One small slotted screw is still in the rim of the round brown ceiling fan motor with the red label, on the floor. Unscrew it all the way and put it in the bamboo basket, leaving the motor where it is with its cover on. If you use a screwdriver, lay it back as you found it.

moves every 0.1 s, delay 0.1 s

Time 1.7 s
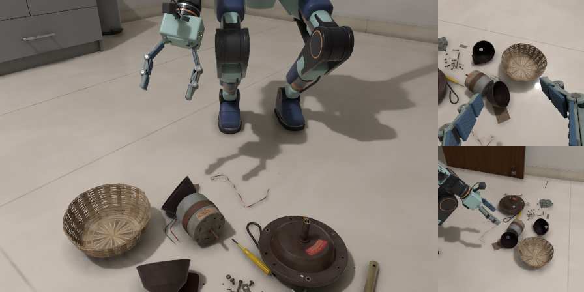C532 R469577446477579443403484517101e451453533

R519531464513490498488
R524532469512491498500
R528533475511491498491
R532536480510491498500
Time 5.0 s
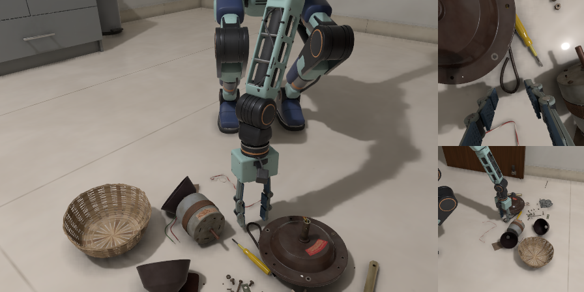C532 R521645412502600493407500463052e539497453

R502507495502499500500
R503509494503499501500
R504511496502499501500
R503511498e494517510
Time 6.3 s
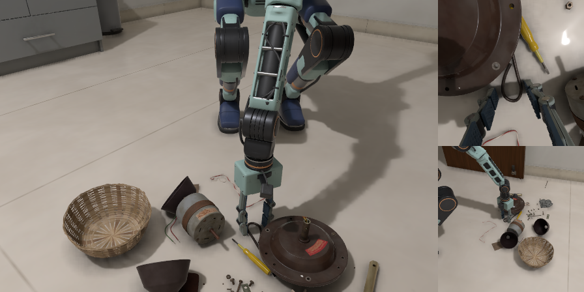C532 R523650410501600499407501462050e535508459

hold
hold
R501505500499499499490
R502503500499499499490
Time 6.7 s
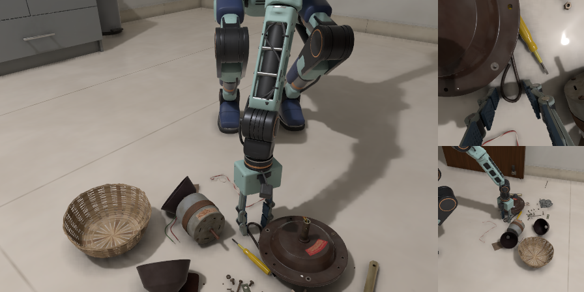C532 R522650410501600499407500463050e535508459

R502503501498500500490
R502503501499500500481
hold
hold
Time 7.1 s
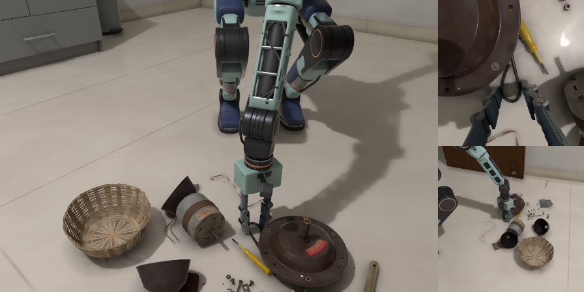C532 R522650409501600498407500462038e535507458

hold
hold
R501501501
R500498501
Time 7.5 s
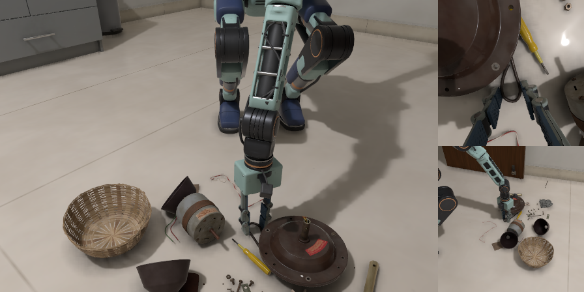C532 R522650409501600498407500462037e535507458

R500494501
R498489499
R494489499
R490490500
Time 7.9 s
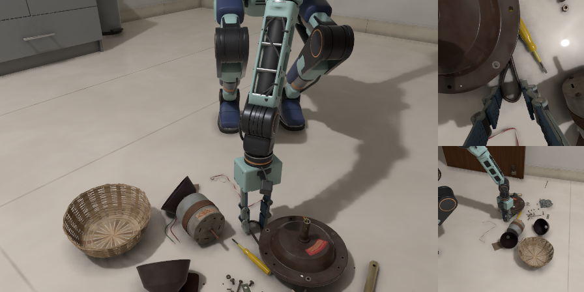C532 R522648410501600498407500462037e535503456

R487492501
R485491500
R488487501
R492481499
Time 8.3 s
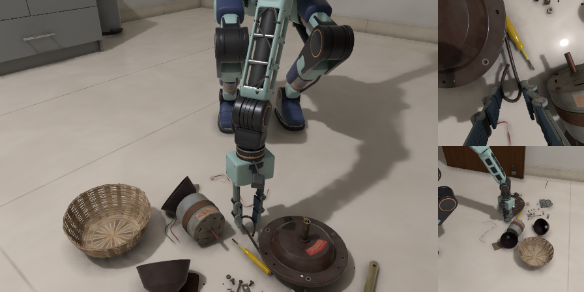C532 R517644410501600498407500462037e532498454

R496476500
R500473500
R504475498500499500500
R507480496500497499500
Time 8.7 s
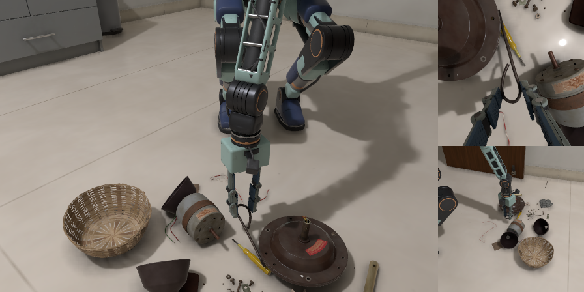C532 R515634410501600497407500462037e531486449

R513487493501495499500
R518493489501494500500
R526498486500492499500
R528501486500491499500
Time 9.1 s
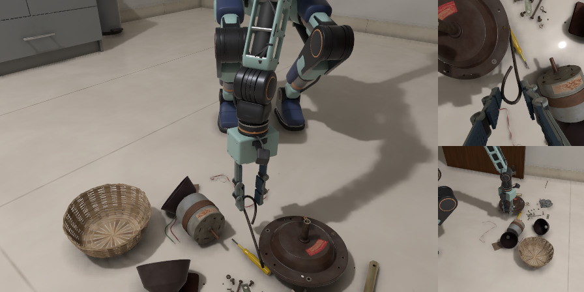C532 R519628407500600498409499458038e535480447

R525503487500491499500
R521503488500492499500
R513502492
hold
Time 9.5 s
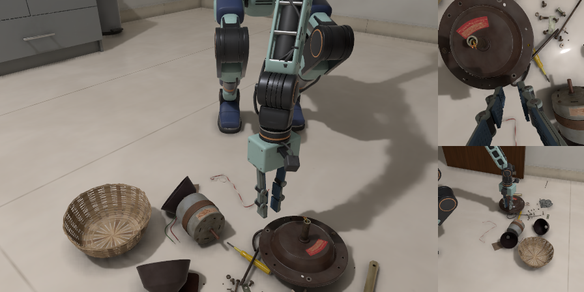C532 R530628401502600498415501447026e541484448

hold
R500500500500500500500
hold
hold
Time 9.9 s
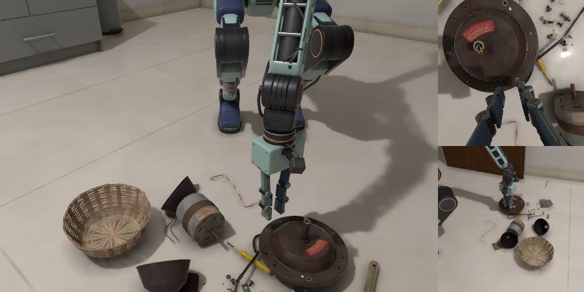C532 R531628400502600498416501446026e542485448

hold
R498501502498499498500
R496503504495498497500
R493505508491496494500
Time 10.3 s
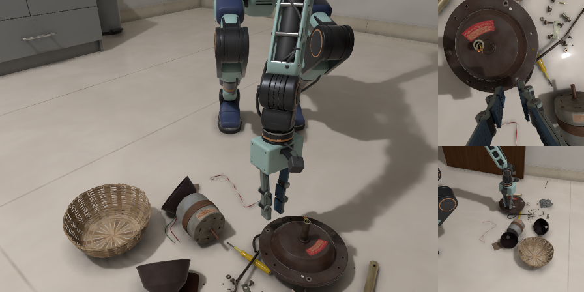C532 R531629401504600496417501445026e540484448

R492506511488494492497
R491505512486493491500
R492505512486492490500
R491506512486492489500
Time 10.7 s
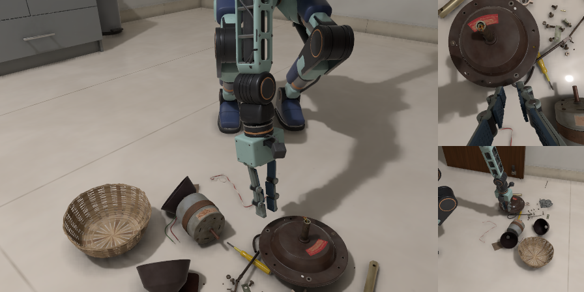C532 R527631405516597479422499438023e517481451

R492506511485493489500
R494509507487494491500
R496514505490496493500
R498520503494498496500
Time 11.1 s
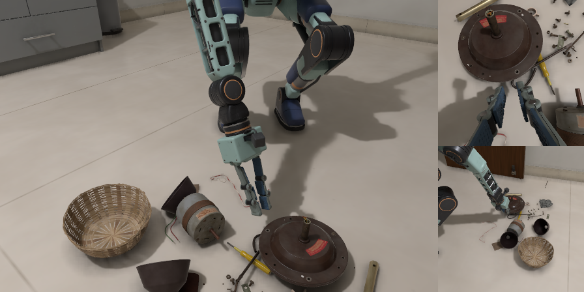C532 R524634409531588464428496431023e487493471

R501522500497499498500
R502518499
R502512499
R501506500
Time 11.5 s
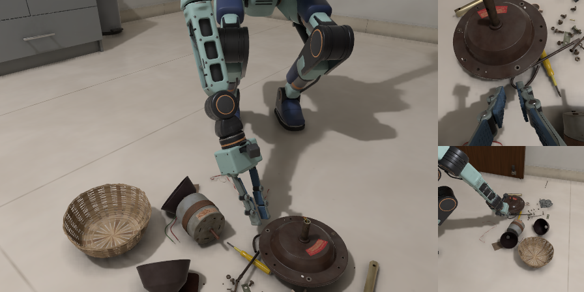C532 R524642409534586461429496430023e487506479

hold
hold
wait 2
R500500499
Re503497495
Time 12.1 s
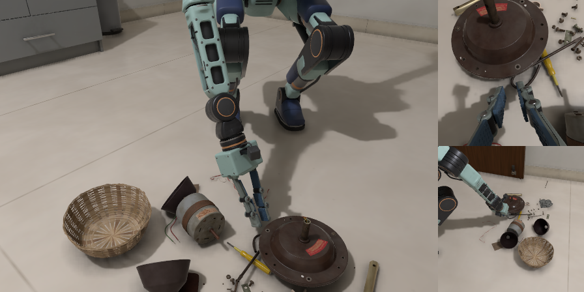C532 R525643409533586461429495430023e488507479

hold
hold
Re503496494
hold
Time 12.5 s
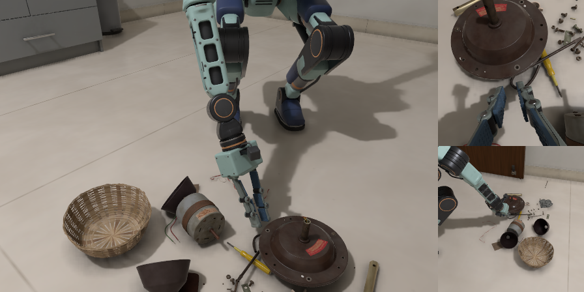C532 R525643409533586461429496430023e489506478

hold
R501502499
R502504497
R503507495
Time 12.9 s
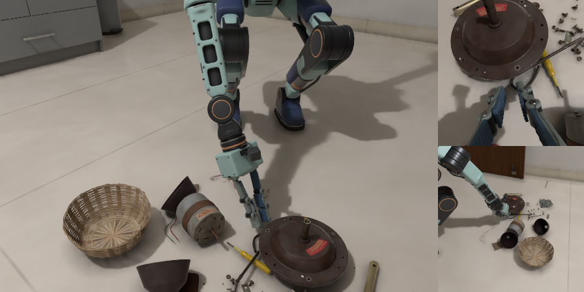C532 R525644408534586461429496430023e490506476

R504508494e516506492
R504509495e519506491
R503509496e518505491
R503508497e518504490
